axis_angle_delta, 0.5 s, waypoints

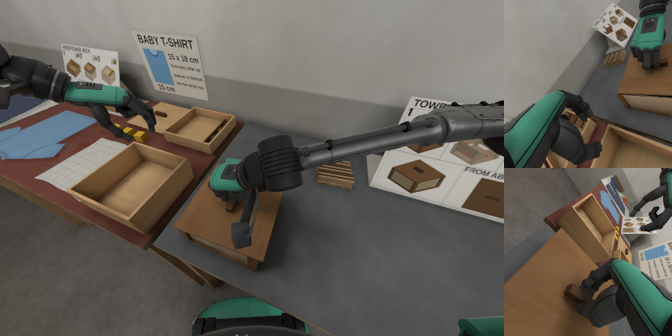R 373 31 132, 23 -10 -97, 42 91 0, 12, tips 15 29 124, 25 55 126, 6 56 125, -10 43 56, -22 42 51. L 509 265 236, 8 -19 -98, -41 89 -21, 44, tips 15 -17 124, 23 -76 125, 7 -76 126, -10 -40 66, -21 -39 59. Base. Head -3 40. Camera 141 -4 489, 67 -3 -74, -4 -100 1

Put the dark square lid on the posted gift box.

right position: 0.5 0.3 -0.5; rotation: 0.48 -0.14 -0.87 2.3; gripper: 0.0; thumb: 0.5 3.0 -1.1; index: -0.4 -1.5 -0.6; middle: -0.1 -1.2 -0.6; ring: 0.0 0.0 0.0; little: 0.1 -0.1 0.1
left position: 0.0 0.0 0.0; gripper: 4.3; thumb: 0.0 0.0 0.0; index: 0.1 -0.1 0.0; middle: 0.0 -0.1 0.0; ring: 0.0 0.0 -0.1; little: 0.0 0.0 -0.1
base: 0.0 -0.1 0.0
